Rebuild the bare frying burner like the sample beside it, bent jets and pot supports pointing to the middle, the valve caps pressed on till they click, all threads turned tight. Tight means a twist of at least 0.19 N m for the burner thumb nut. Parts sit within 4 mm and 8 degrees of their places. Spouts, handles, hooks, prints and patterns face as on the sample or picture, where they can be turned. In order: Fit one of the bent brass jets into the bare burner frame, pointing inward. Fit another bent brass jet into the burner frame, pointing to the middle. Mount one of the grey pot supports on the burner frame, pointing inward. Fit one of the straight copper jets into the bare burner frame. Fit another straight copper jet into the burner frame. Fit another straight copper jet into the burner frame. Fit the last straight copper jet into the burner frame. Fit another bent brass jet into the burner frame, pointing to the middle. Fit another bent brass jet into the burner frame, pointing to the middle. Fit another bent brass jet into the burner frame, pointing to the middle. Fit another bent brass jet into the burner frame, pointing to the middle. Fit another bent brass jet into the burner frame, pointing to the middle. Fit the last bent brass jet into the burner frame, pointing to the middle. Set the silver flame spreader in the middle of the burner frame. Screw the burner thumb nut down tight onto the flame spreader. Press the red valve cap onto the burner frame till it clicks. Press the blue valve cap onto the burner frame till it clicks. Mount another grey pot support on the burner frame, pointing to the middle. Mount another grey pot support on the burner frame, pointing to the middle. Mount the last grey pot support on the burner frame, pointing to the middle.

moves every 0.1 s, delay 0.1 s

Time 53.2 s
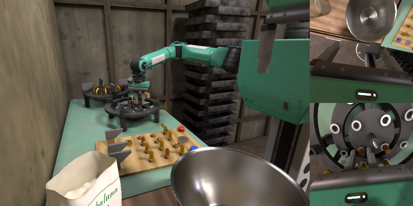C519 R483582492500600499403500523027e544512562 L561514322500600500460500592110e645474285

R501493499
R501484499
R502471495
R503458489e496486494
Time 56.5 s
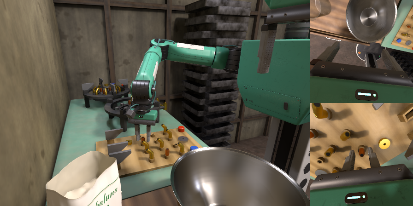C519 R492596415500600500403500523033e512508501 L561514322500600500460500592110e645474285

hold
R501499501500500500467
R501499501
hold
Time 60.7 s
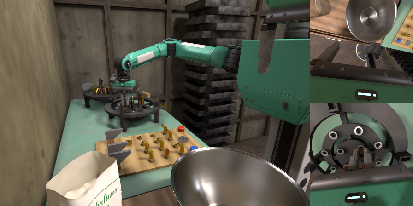C519 R465579481500600499403500523013e530507546 L561514322500600500460500592110e645474285

R501508501
R501505501
hold
hold
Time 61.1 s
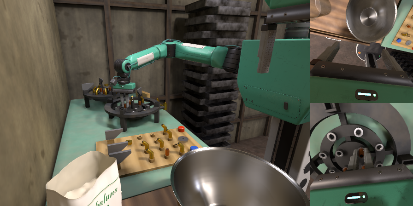C519 R464582481500600499403500523013e530508546 L561514322500600500460500592110e645474285

R501500501500500500514
hold
R501500500
hold
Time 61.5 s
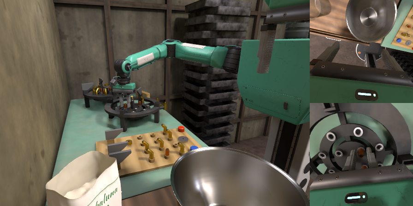C519 R464582481500600499403500523027e530508546 L561514322500600500460500592110e645474285

R501493499
R501483500
R505472494e500488497
R512464482
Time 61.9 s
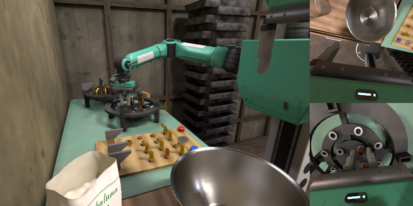C519 R464578481500600499403500523027e530508546 L561514322500600500460500592110e645474285

R519466469500500500506
R526478458
R529492452
R530499450e486491474
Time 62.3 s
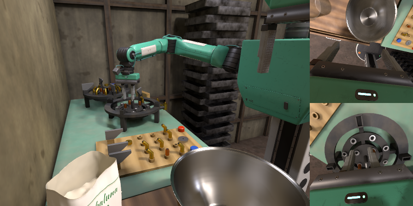C519 R473567466500600499403500523033e529502543 L561514322500600500460500592110e645474285

R531504451e486490471
R531506451
R531507451500500500500
R530508451
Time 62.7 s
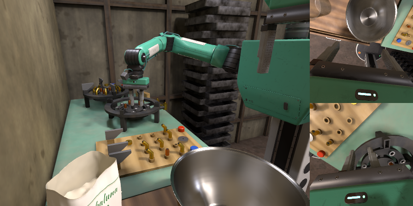C519 R485569446500600500403500523033e524498532 L561514322500600500460500592110e645474285

R530508451e485495460
R531509450e486495457
R531508451e488496455
R531509451
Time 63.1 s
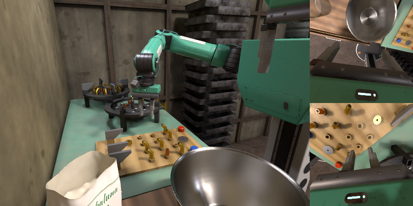C519 R498573425500600500403500523033e517496516 L561514322500600500460500592110e645474285

R530510452
R529513453
R528517455
R525523460e496510454
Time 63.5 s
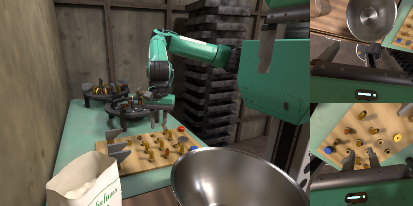C519 R510578404500600500403500523033e513497496 L561514322500600500460500592110e645474285

R518524471
R510523487
R503516498
hold
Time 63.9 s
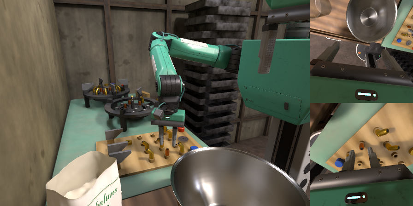C519 R516588394500600500403500523033e512501481 L561514322500600500460500592110e645474285

hold
hold
hold
R500505501
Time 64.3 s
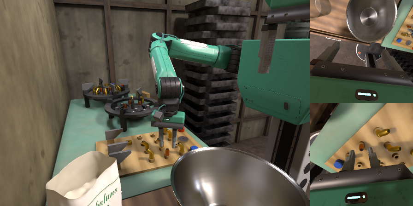C519 R516589394500600500403500523033e512502481 L561514322500600500460500592110e645474285

R500511501
R501515501
R501514501
R501511501
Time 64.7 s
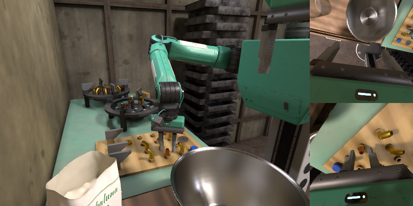C519 R516594394500600500403500523033e511504481 L561514322500600500460500592110e645474285

R501507501
R501503501
hold
R500499501500500500467
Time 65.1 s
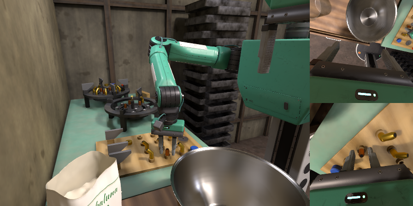C519 R516597394500600500403500523033e511506480 L561514322500600500460500592110e645474285

hold
hold
hold
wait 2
R501487501
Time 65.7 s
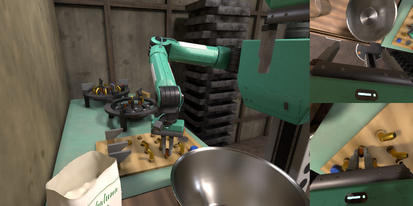C519 R516597394500600500403500523013e511506480 L561514322500600500460500592110e645474285

R500473503
R495460513
R489456526e504477531
R483463539e505481542
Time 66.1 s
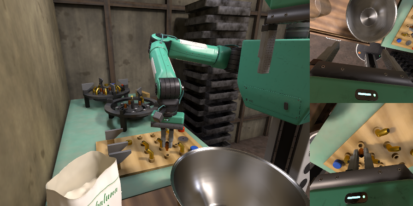C519 R515587395500600500403500523013e512502484 L561514322500600500460500592110e645474285

R480473547500500500500e506488548
R478482553e508494552
R477486554
R477490554
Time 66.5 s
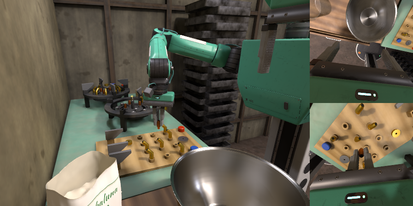C519 R507575414500600499403500523013e515495504 L561514322500600500460500592110e645474285

R477492553
R477493554
R477493554e516505541
R477494554e518505540
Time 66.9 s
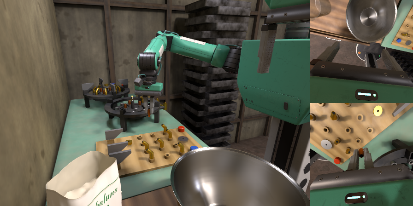C519 R497571436500600499403500523013e521497525 L561514322500600500460500592110e645474285

R477494554e518507536
R477496554e519509535
R478498553e517510529
R479503549e516511526
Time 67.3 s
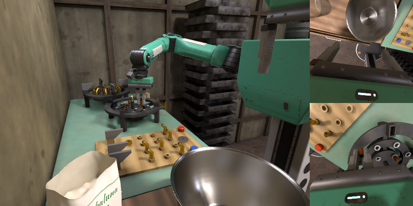C519 R487569459500600499403500523013e529500542 L561514322500600500460500592110e645474285

R482508544e513510520
R489514527
R496517511
R500512502
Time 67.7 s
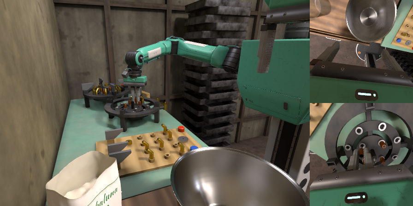C519 R480573477500600499403500523013e535505551 L561514322500600500460500592110e645474285

hold
hold
hold
hold
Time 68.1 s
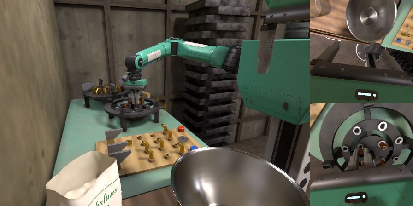C519 R479576477500600499403500523013e535506551 L561514322500600500460500592110e645474285

hold
R501499499
hold
R501499499
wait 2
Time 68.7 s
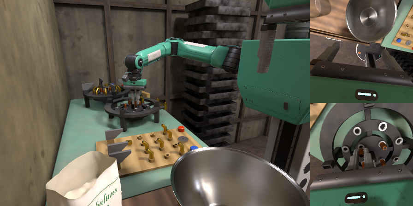C519 R479576477500600499403500523013e535506551 L561514322500600500460500592110e645474285

hold
R502502500
R502506500
R502508500
R501507500
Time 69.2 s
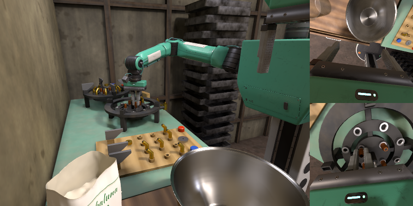C519 R480578477500600499403500523013e535506551 L561514322500600500460500592110e645474285

R501507500
R501508500
R501506500
hold
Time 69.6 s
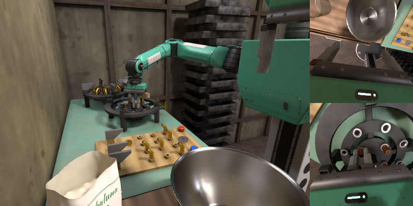C519 R480582477500600499403500523013e534507551 L561514322500600500460500592110e645474285

hold
R501500500500500500514
hold
hold
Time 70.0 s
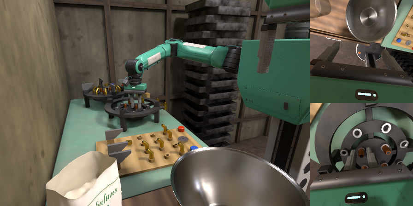C519 R479582477500600499403500523027e534507550 L561514322500600500460500592110e645474285

hold
R501492500
R501481500
R506474495500504500500
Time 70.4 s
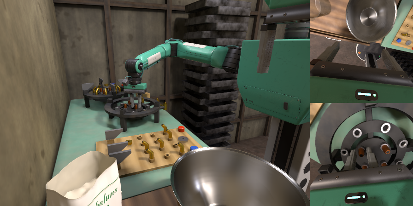C519 R479580477500600499403500523027e534507550 L561514322500600500460500592110e645474285

R514474487500510500500
R521480480500515500506
R525489476500518500500e495490491
R526496474500520500500e493490488
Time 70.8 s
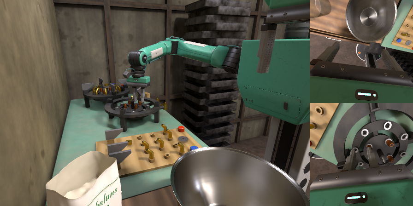C519 R485571471500600499408500538033e534504550 L561514322500600500460500592110e645474285

R526500473500520500500e491492486
R527503474500520500500e490494484
R527504474500521500500e490494484
R526506474500521500500e489495483
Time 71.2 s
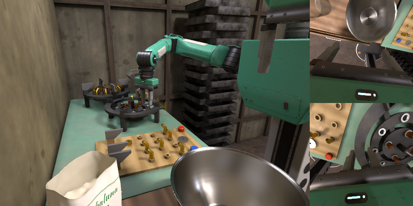C519 R496572460500600500423500563033e532501545 L561514322500600500460500592110e645474285

R526506474499520500500e489495481
R527507474499520500500
R527508474500520500500
R526510474500520500500
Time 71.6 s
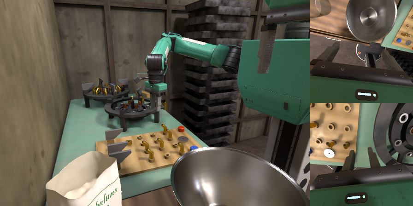C519 R507575448500600500445500583033e527498538 L561514322500600500460500592110e645474285

R525514475500519500500
R520517481499515500500e489500477
R511519490499508500500
R504515497499503500500
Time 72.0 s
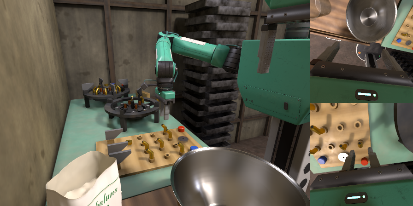C519 R516581439500600500466500594033e522498528 L561514322500600500460500592110e645474285

hold
R501501501
R501499501500500500500
hold
hold
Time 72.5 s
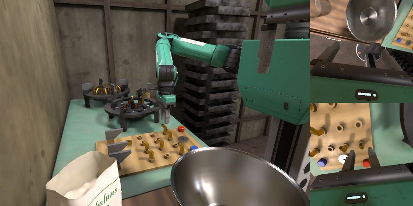C519 R516585439500600499467500595033e521499527 L561514322500600500460500592110e645474285

hold
R500499501
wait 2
R501500501
hold
R501501501
R501508501
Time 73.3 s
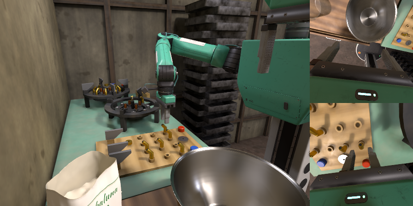C519 R516585439500600499467500595033e521499527 L561514322500600500460500592110e645474285

R501517500
R501522500
R500522500
R500517501500500500500
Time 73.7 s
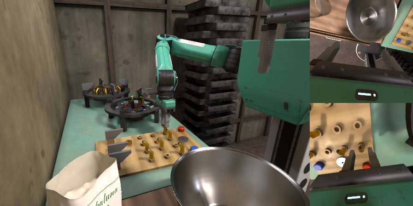C519 R516591439500600500467500595033e520502526 L561514322500600500460500592110e645474285

R501512501
hold
hold
hold
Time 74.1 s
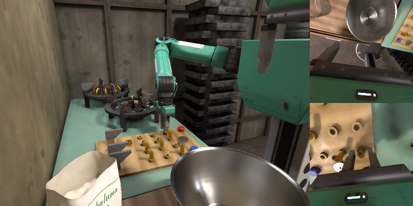C519 R516597439500600500467500595033e519505525 L561514322500600500460500592110e645474285

R501499500500500500467
hold
hold
hold
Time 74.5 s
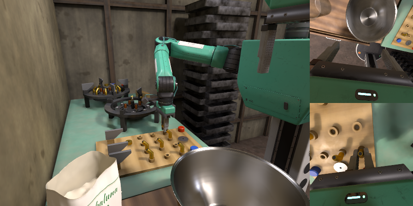C519 R516596439500600500467500595014e519505525 L561514322500600500460500592110e645474285

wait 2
R500486501e502491501
R499472502500498500500
R494462507500493500500
R488462514500487500500
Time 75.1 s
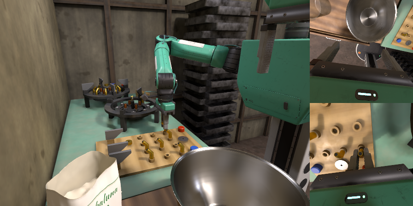C519 R516591439500600500466500594013e520502526 L561514322500600500460500592110e645474285

R483468518500482500500
R482476519500481500500
R481481519501480500500
R482484519501480500500
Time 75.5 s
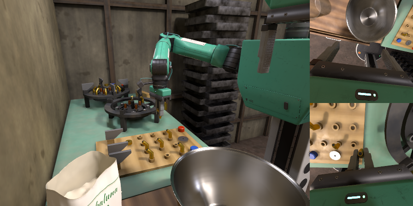C519 R509578446500600499446501584013e525499535 L561514322500600500460500592110e645474285

R482487519500480500500e508499512
R482487520500480500500
R482488520500480501500
R482489519500480501500
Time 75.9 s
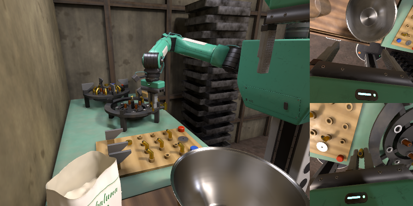C519 R501572454501600500424500564013e529499541 L561514322500600500460500592110e645474285

R482490519500480500500
R481491519500480500500
R482491519501480500500
R482491519501480500500
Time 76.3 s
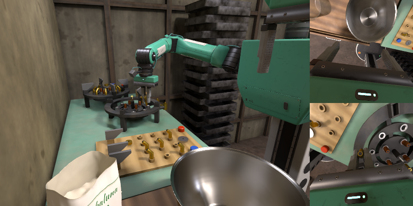C519 R493568462500600499408500540013e532501546 L561514322500600500460500592110e645474285

R482491519500479500500
R482492520500480500500e504500505
R482492520500480501500e504500505
R482491519500480501500e503501504
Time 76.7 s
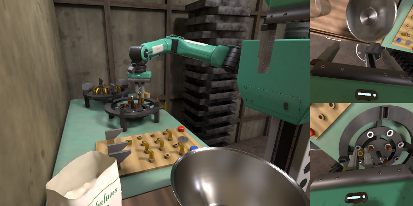C519 R485565470500600500401500511013e534502549 L561514322500600500460500592110e645474285

R483492519500480500500e502502503
R482493519500480500500e501500501
R482493519500479500500
R482494519500479500500
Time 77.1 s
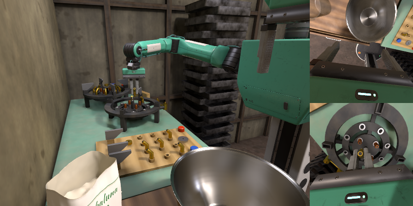C519 R477562478500600499402500482013e536502551 L561514322500600500460500592110e645474285

R482495519500480500500
R482496519501480501500
R482498519501480501500
R483500519500480500500
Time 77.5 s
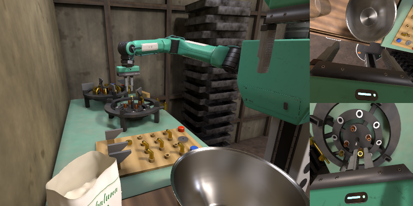C519 R469560486500600499411499454013e536503552 L561514322500600500460500592110e645474285

R483504519500480500500
R483508519500480500500
R484519518500481500500
R486528515500484500500
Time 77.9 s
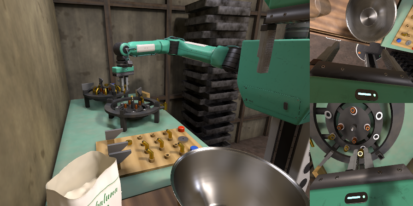C519 R462562494500600499429499430013e536505552 L561514322500600500460500592110e645474285

R492531509500490501500e495507496
R497526504
R501513501
R502504500500500500500
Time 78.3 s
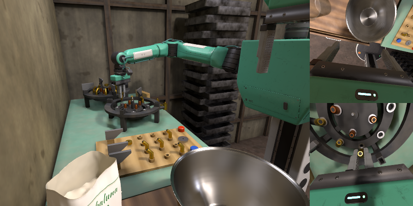C519 R457574499500600499440499420013e534508551 L561514322500600500460500592110e645474285

hold
hold
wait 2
R502497499
hold
